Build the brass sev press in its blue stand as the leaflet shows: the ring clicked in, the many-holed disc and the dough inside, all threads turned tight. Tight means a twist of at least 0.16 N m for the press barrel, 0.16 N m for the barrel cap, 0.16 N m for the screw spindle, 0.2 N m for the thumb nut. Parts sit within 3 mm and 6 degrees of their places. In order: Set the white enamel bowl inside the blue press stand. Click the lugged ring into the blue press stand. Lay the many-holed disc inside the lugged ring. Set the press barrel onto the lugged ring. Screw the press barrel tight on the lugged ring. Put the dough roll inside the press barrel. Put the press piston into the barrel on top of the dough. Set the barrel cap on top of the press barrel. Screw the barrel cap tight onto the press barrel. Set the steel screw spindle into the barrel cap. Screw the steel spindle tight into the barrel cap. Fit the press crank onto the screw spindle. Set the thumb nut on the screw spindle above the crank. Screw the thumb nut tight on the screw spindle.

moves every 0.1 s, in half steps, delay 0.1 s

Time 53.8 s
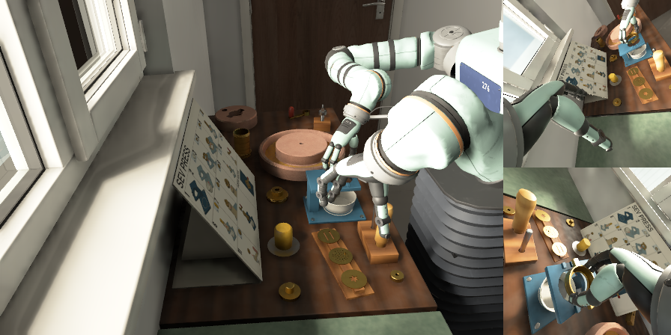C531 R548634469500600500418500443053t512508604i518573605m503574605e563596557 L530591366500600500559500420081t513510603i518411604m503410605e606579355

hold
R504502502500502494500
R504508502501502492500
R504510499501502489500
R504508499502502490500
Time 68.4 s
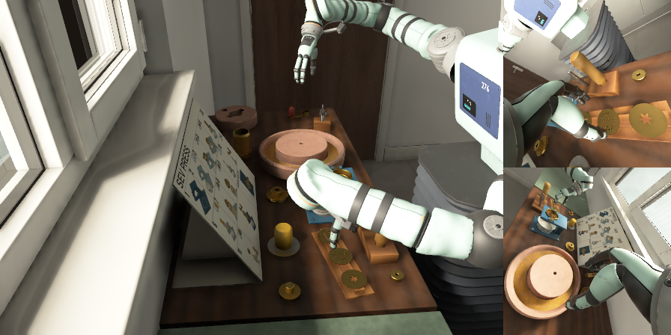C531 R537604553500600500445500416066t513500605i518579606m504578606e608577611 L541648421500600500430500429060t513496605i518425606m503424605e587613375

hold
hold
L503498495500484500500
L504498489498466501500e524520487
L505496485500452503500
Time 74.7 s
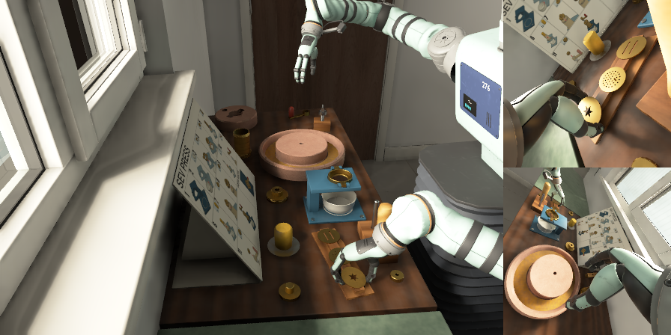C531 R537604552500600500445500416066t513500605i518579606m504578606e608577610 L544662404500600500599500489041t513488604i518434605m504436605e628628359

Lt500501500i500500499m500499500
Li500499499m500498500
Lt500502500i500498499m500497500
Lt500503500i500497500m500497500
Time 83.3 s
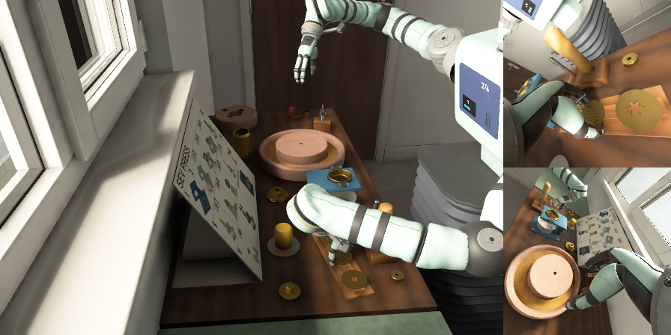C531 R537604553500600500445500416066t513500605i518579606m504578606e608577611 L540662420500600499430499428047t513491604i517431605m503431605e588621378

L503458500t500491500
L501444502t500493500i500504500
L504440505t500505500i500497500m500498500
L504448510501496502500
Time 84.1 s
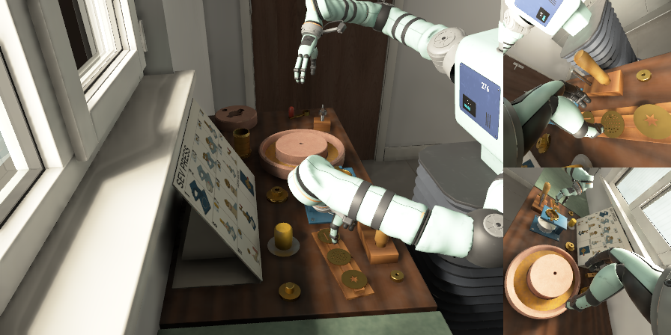C531 R537604553500600500445500416066t513500605i518579606m504578606e608577611 L541647422500600499432499427044t513489604i517432605m503432605e586613375

L496504490503504497500t500506500i500494500m500494500
L495504488t500508500i500492500m500492500
L496504490503502500500
L499502493503502500500
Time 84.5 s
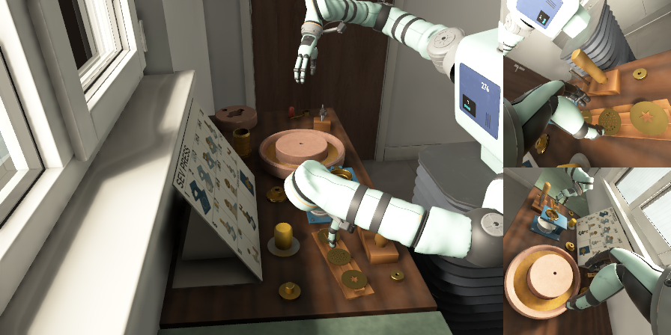C531 R537604553500600500445500416066t513500605i518579606m504578606e608577611 L540649421501600500431501428053t513493604i517428605m503428605e586613376

hold
hold
hold
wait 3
L503516500
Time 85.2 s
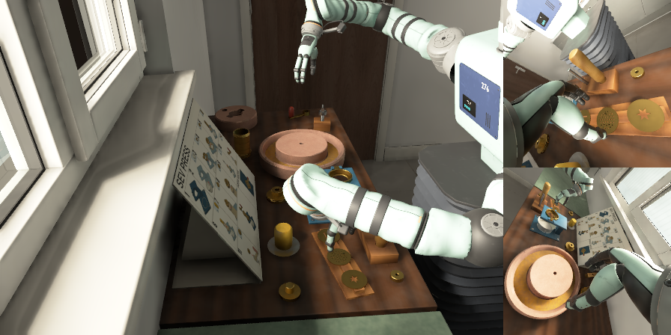C531 R537604553500600500445500416066t513500605i518579606m504578606e609577611 L539649420501600502430502428060t513497604i517424605m503424605e586613376

L503536500499502498500
L502544499
L502542499
L503534497
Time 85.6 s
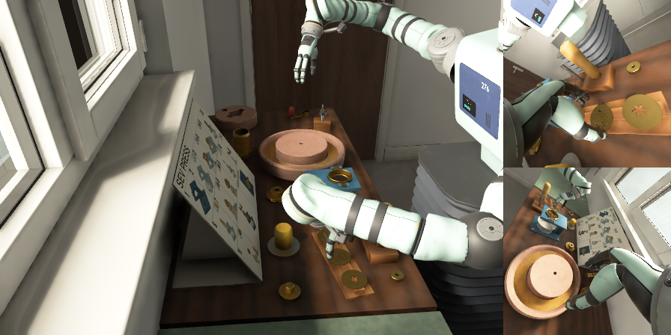C531 R537604553500600500445500416066t513500605i518579606m504578606e608577611 L539656420502600501430502429060t513497604i517424605m503424605e586617377

L504522499
L503510500
hold
hold
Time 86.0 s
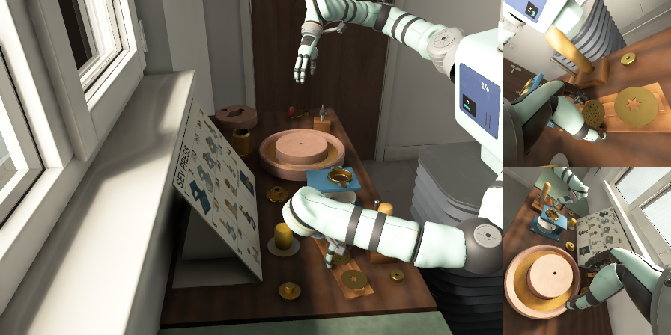C531 R537604553500600500445500416066t513500605i518579606m504578606e609577611 L539662420502600501429502429060t513497604i517424605m503424605e587620379

Lt500495500i500504500m500503500
Lt500493500i500506500m500505500
Li500506500m500505500
Lt500496500i500505500m500505500
Lt500497500i500502500m500501500
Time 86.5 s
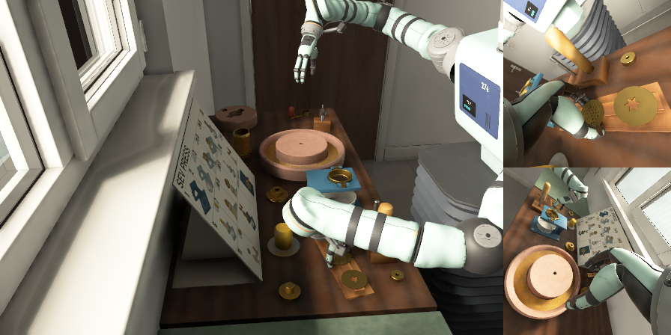C531 R537604553500600500445500416066t513500605i518579606m504578606e608577611 L539662420502600501430502429050t513492604i517429605m503429605e587620379

Lt500493500i500504500m500501500
hold
Lt501492500i500505500m500502500
Lm500503500
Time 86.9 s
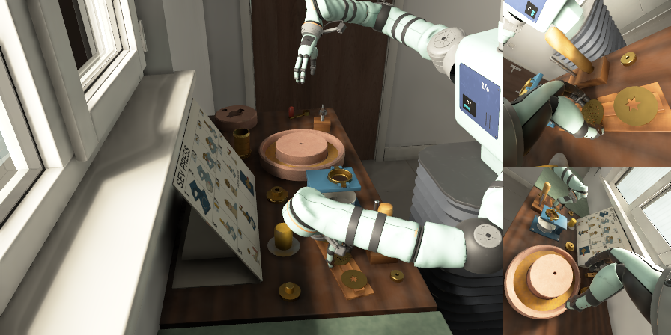C531 R537604553500600500445500416066t513500605i518579606m504578606e608577611 L539662420502600501430502429048t512490604i518430605m503430605e587620379

hold
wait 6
L503494500t500489499i500508499m500504499
L503492500
L502488499t500488498
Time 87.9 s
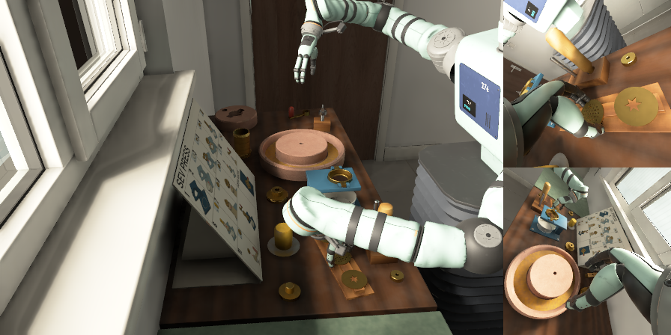C531 R537604553500600500445500416066t513500605i518579606m504578606e608577611 L539662420502600501430502429047t513490605i518431605m503430605e587620379

L502486499t501488499
L503486500
L503488500t501491499i499506500
Lm501503500
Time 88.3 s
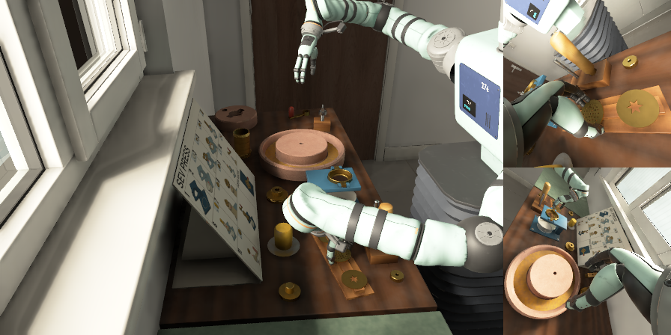C531 R537604553500600500445500416066t513500605i518579606m504578606e609577611 L539659420502600501430502429046t513490605i518431605m503431605e587619378

Lt500492499i500505500
L502496499m500502500
hold
hold
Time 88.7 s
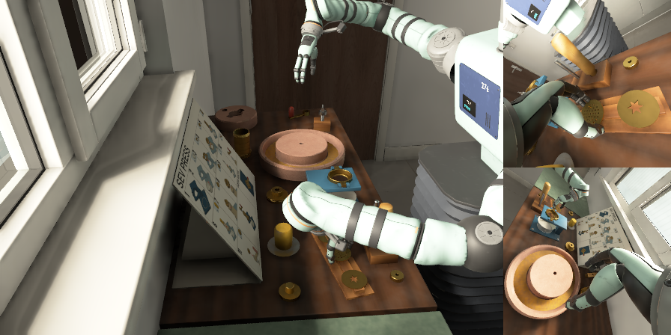C531 R537604553500600500445500416066t513500605i518579606m504578606e609577611 L539659420502600501430502429047t512490604i518431605m503430605e587618378

hold
L503478500
L503458500
L501444502
L502438506500498500500
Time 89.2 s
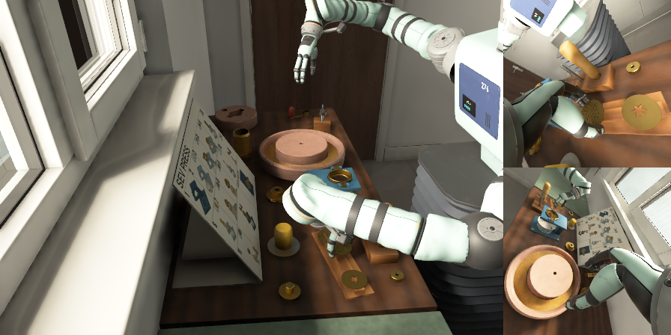C531 R537604553500600500445500416066t513500605i518579606m504578606e609577611 L539653420502600501430502429047t512490604i518431605m503430605e586615377

L505448512500492500500
L506460519500486500500
L506470522500480500500e502502499
L505478524500474500500e504510499
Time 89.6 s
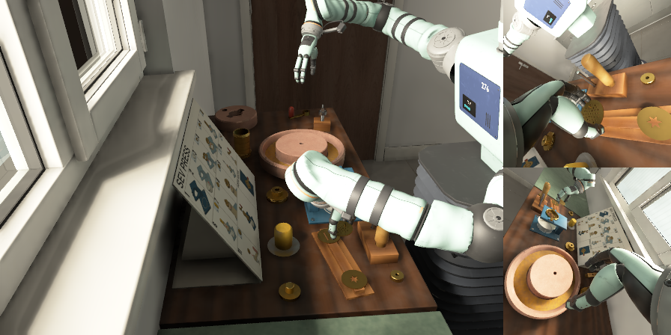C531 R537604553500600500445500416066t513500605i518579606m504578606e609577611 L540643423501600501435501424047t512490604i518431605m503430605e586610375

L507482529500470500500e507512499
L508484530500470500500t502492500i499506500
L509486532501470502500
L508486533501470502500
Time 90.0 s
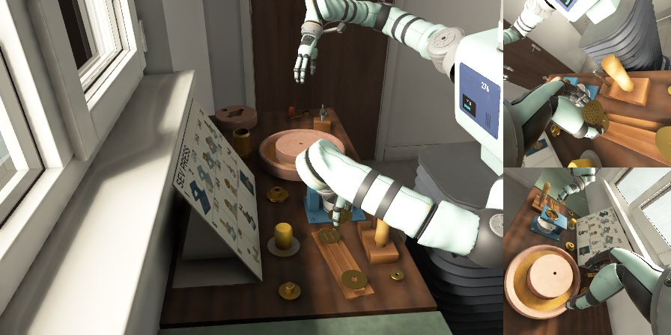C531 R537604553500600500445500416066t513500605i518579606m504578606e609577611 L541640430501600500454501411047t513490605i518431605m503430605e587611374

L508486533500472500500t500490499m501503499
L508486533500472500500t500489499i500507499m501504499
L508486533500470500500i500508499
L509486532500470500500
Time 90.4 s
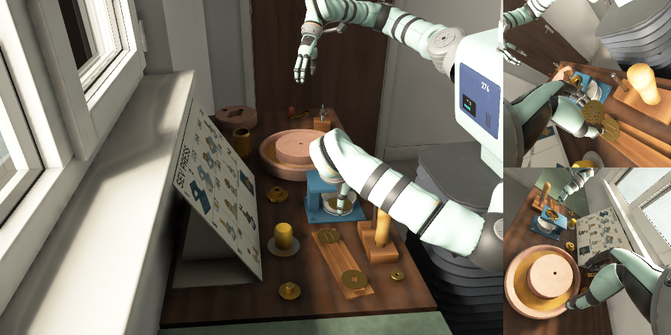C531 R537604553500600500445500416066t513500605i518579606m504578606e608577610 L542637437501600500474500403046t513490605i518431605m504431605e589613373

L509486532501470502500
L508486533501470502500i499507500m500503500
L508486533500472500500t500490499
L509486532500472500500i500506500
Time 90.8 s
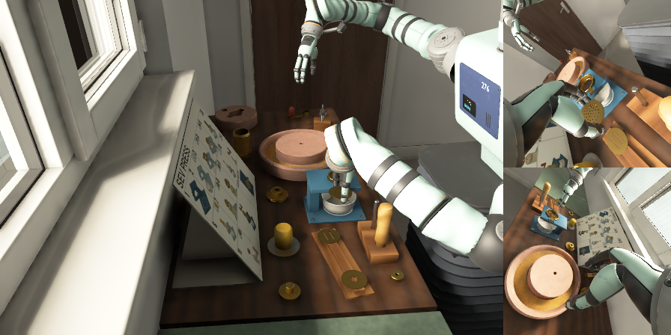C531 R537604553500600500445500416066t513500605i518579606m504578606e608577610 L544635444500600500497500400047t513490605i517431606m504430605e589614373

L509486532501470502500i500507499
L508486533501470502500
L508486533500472500500e489504512
L508486533500472500500
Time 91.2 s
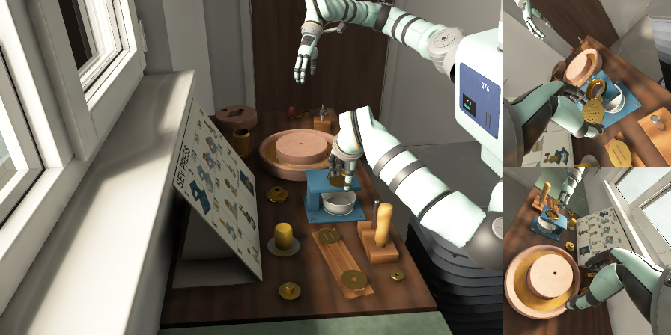C531 R537604553500600500445500416066t513500605i518579606m504578606e608577610 L545633452500600499520499402046t513490605i518431605m504430605e588613373

L506486532501470502500
L508486530501470502500
L509486532500470500500t500491499i500506500
L508486533500470500500
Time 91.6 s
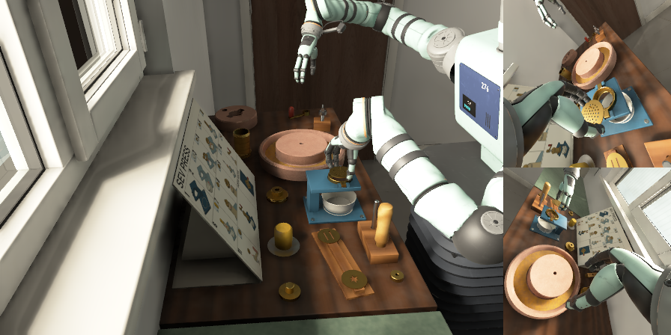C531 R537604553500600500445500416066t513500605i518579606m504578606e608577610 L546630459500600499541499409046t513490605i518431605m504430605e585612376

L508486533501472502500
L509486532501472502500
L508496527500474500500
L507506523500478500500
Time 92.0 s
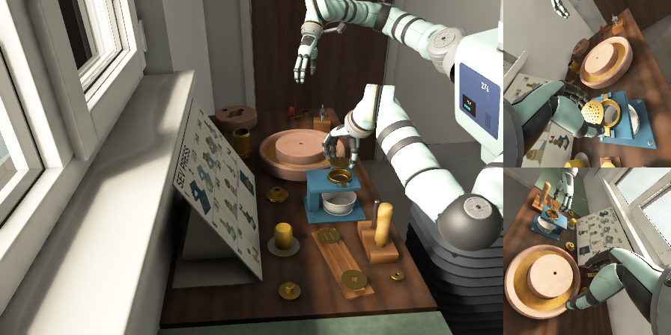C531 R537604553500600500445500416066t513500605i518579606m504578606e608577610 L548628466500600499560500420047t513490605i518431606m504430605e581608380

L505518512
L504526502
L503518497
hold
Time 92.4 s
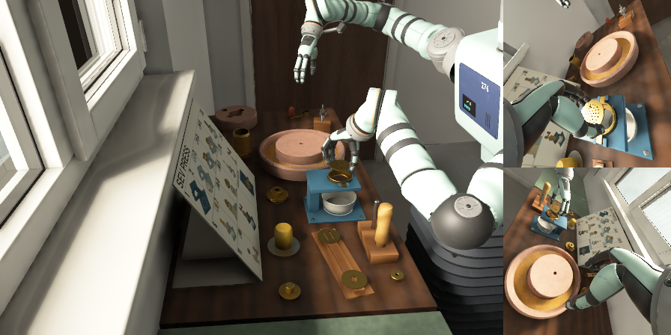C531 R537604553500600500445500416066t513500605i518579606m504578606e608577610 L548633469500600499566499425047t513490605i518431606m504430605e579610383

hold
L503498500
hold
hold
hold
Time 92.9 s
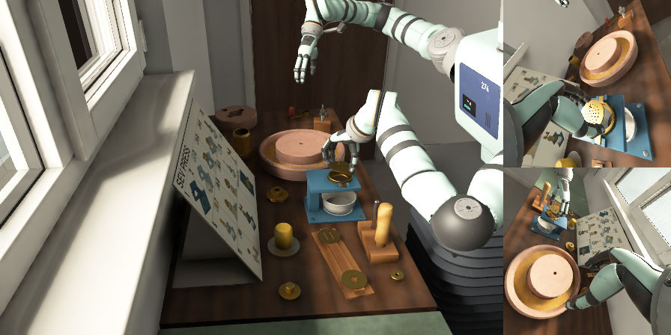C531 R537604553500600500445500416066t513500605i518579606m504578606e608577610 L548633469500600499566499425047t513490605i518431606m504430605e580611383

L503508497502498499500
L504518499503498500500
L503518500
L503514500t501493500i499505500m500502500
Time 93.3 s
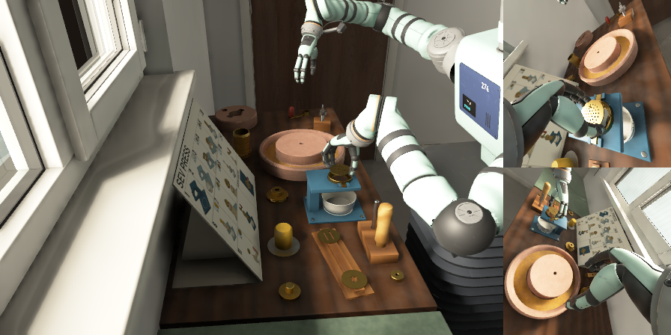C531 R537604553500600500445500416066t513500605i518579606m504578606e608577610 L548636469500600500566500425047t513490605i518431606m504430605e581613382

Lt500498500i500502500m500501500
Lt500501500i500499500m500499500
L502498499t500501500
Lt500501500i500498500m500497500
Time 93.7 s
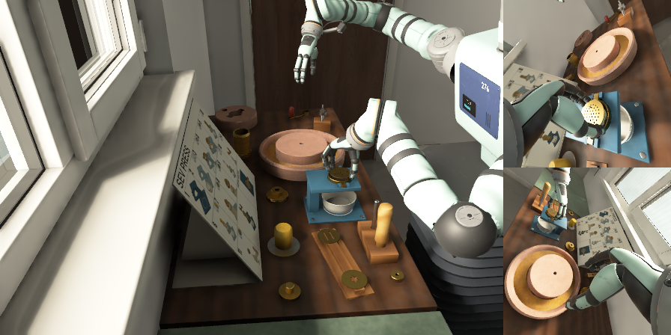C531 R537604553500600500445500416066t513500605i518579606m504578606e608577610 L548638469500600501566500425049t513491605i518430606m504430605e581614382

Lt500502500i500497500m500497500
Lt500505500i500496500m500496500
Lt500504500
hold
hold
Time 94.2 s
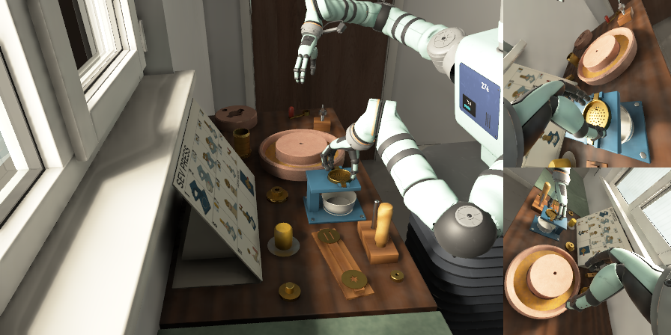C531 R537604553500600500445500416066t513500605i518579606m504578606e608577610 L548638469500600501566500425058t513496605i518426606m504425605e581615382

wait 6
R487506498500506500500 L503480497e495494504
R469518495500514500500 L502460493e492480499
R447530493500520500500 L501454467e506470476
R431538491500526500500 L500454436500502500500e525466452
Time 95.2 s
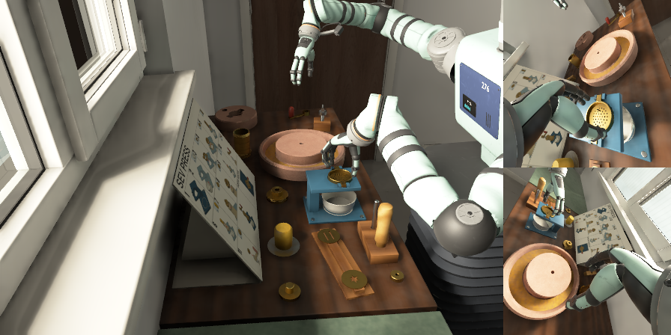C531 R533606552500600500441500419066t513500605i518579606m504578606e606579610 L548634469500600501566501425058t513496605i518426606m504425605e581612382

R421544489501532502500 L500458415e541468438
R419548489501534502500 L501462406500504500500e551470437
R417548490501534502500 L499462405e557468440
R417548490503534503500 L499462405499504498500e558468444
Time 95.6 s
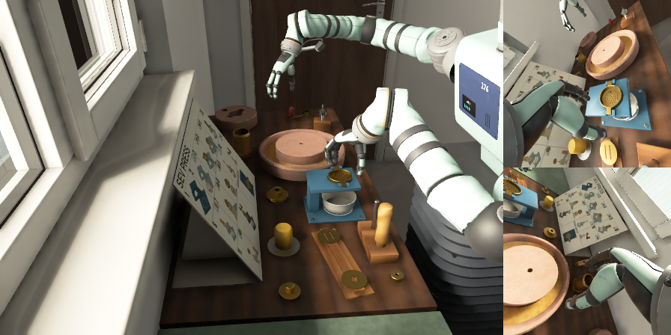C531 R516616551501600499425500434066t513500605i518579606m504578606e595586604 L548625452499600501565501424058t513496605i518426606m504425605e589605369

R416548491501534504500 L499462405e559468452
R416548491501534504500 L499462405500502500500e560470459
R421546492500532503500 L499462405500504500500
R430542492501530502500 L501464404
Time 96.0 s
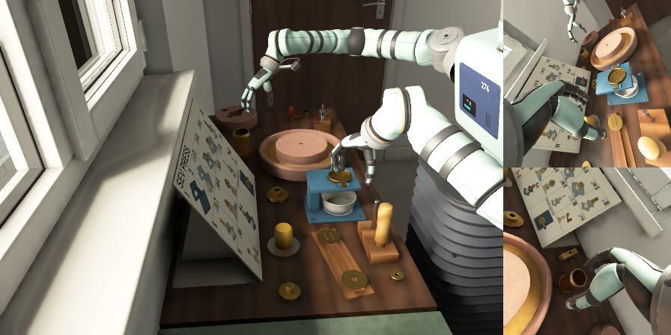C531 R497628549501600499411500455066t513500605i518579606m504578606e583592594 L547617432499600501563501423058t513496605i518426606m504425605e603598358

R447530493503522503500 L498464403499502498500
R466516495501514504500 L499464405499504498500
R486508499500508503500 L500464412
L501468422e525486492
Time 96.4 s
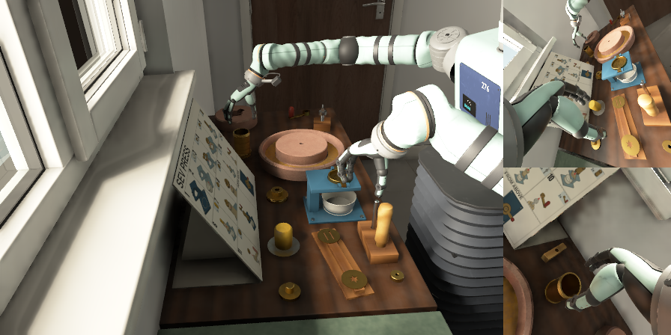C531 R485635548501600499405500470066t513500605i518579606m504578606e575596584 L546610411500600501561501421058t513496605i518426606m504425605e615591351

R501498502 L501476441500502500500
R501498502501500502500 L501484459
L501492480
L502496493497500500500
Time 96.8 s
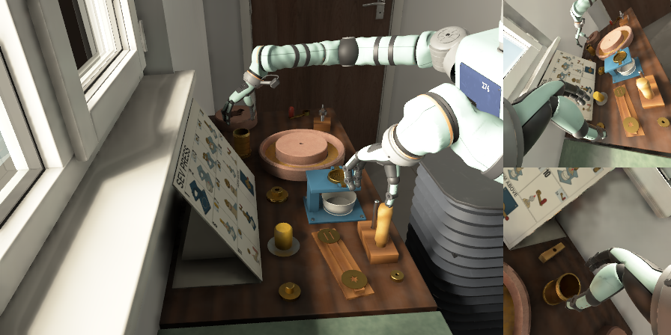C531 R484635548500600500404500471066t513500605i518579606m504578606e575596584 L546605398500600501560501420058t513496605i518426606m504425605e620588350

hold
hold
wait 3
L503496503
hold
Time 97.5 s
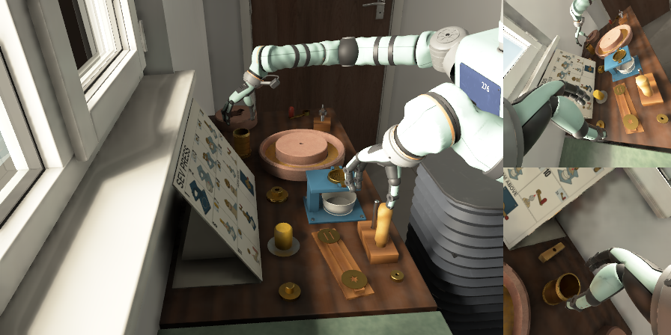C531 R484635548500600500404500471066t513500605i518579606m504578606e575596584 L546605397500600500560500420058t513496605i518426606m504425605e620588350

L504498502
hold
hold
R503510500
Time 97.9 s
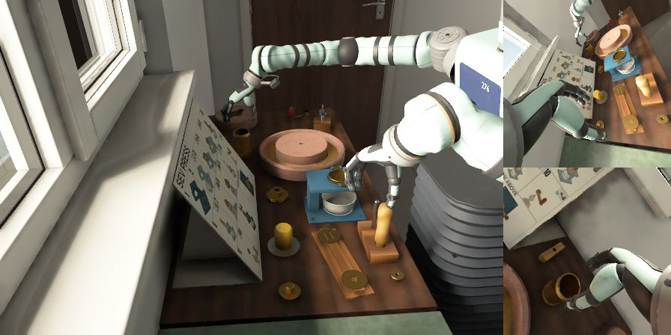C531 R484635548500600500404500471066t513500605i518579606m504578606e575596584 L546605397500600500560500420058t513496605i518426606m504425605e620587350

R503524500500502500500
R503534500
R503536500
R503534500
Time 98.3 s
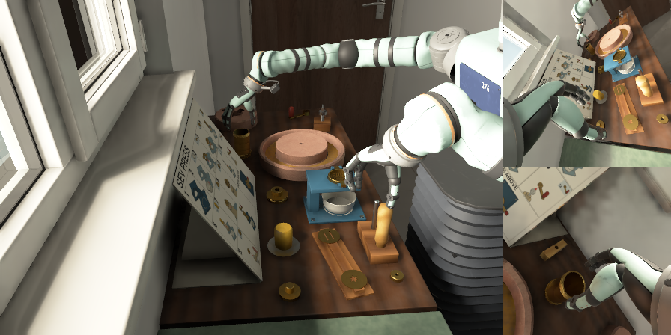C531 R484641548500600500404500472066t513500605i518579606m504578606e575599583 L546605397500600500560500420058t513496605i518426606m504425605e620587350

R504532502
R503524500
R503516500
R503508500
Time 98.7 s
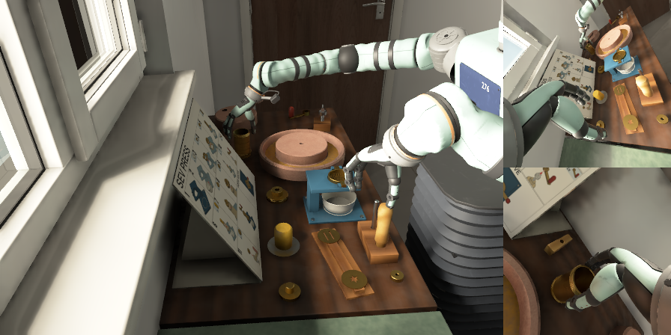C531 R484648548500600500404500472066t513500605i518579606m504578606e575602583 L546605397500600500560500420058t513496605i518426606m504425605e620587350

hold
hold
Rt500502500i500498500m500498500
Rt500508500i500492500m500492500
Rt500512500i500489500m500489500
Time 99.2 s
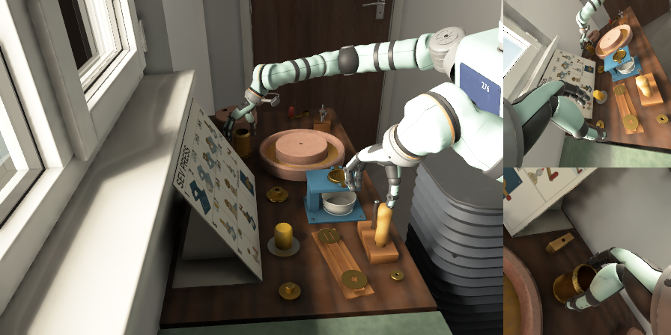C531 R485649548500600500404500472066t513500605i518578606m504578606e575603582 L546605397500600500560500420058t513496605i518426606m504425605e620587350

Rt500511500i500489500m500489500
Rt500509500i499495500m500497499
Rt501524496i499486498m500493498
Rt503539489i499476495m500488497
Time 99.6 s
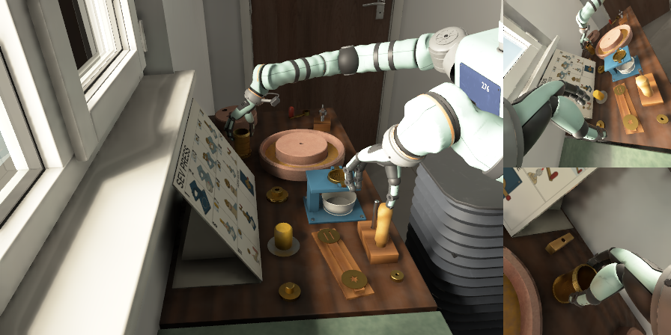C531 R484649548500600500404500472048t513509605i518569606m504569606e575603582 L546605397500600500560500420058t513496605i518426606m504425605e620587350

Rt504541486i499474493m500486496
Rt504542485i499471492m500483496
Rt503538487i499473493m501484496
Rt502533490i499477495m501486497
Rt501527494i499482497m501489498
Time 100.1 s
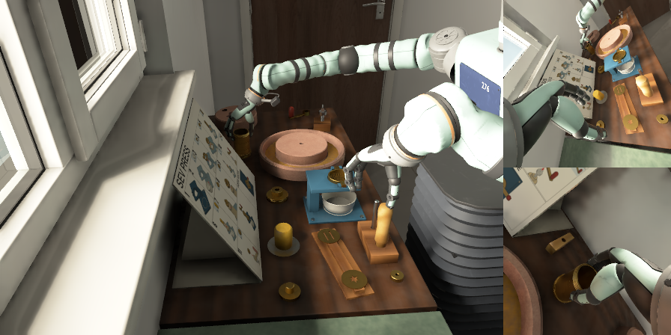C531 R485649548500600500404500472045t513511605i519568605m503569605e575603582 L546605397500600500560500420058t513496605i518426606m504425605e620587350

Rt501519497i498487498m501492499
Rt500514498i499490499m501494499
Rt500511498i499493499m501495499
R504498502t500510499
Rt500515498i499490499m500493499
Rt501524496i499484498m500490498
Rt502533492i499478496m501487497
R501494502
R501476502
